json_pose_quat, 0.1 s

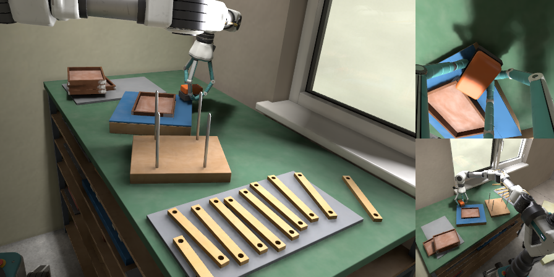R 391 -676 859, 4 13 -99, -91 -41 -9, 37, tips 0 -40 198, 6 17 194, -5 16 194. Base. Camera -809 -496 1290, 88 -18 -44, -16 -98 8
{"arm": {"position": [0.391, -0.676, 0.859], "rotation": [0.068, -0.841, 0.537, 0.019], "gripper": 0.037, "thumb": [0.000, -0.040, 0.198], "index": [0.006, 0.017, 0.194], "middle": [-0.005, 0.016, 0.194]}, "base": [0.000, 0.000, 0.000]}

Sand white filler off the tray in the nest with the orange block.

{"arm": {"position": [0.380, -0.661, 0.858], "rotation": [0.068, -0.840, 0.537, 0.019], "gripper": 0.023, "thumb": [0.000, -0.005, 0.190], "index": [-0.004, -0.005, 0.187], "middle": [0.004, -0.004, 0.187]}}
